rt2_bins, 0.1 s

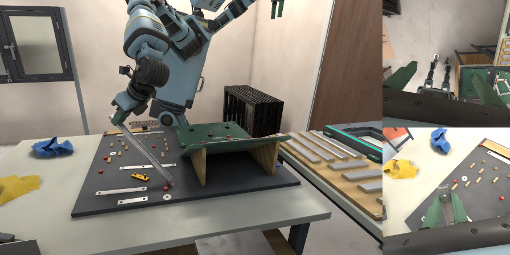R -166 -692 207, -62 24 -74, 37 93 -1, 22. L 483 16 556, 0 0 -100, 0 -100 0, 110. Base. Camera 103 -1333 445, -6 92 -38, 100 6 0

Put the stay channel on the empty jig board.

0 129 128 130 128 128 128 228 128 128 128 128 128 128 0 128 128 128
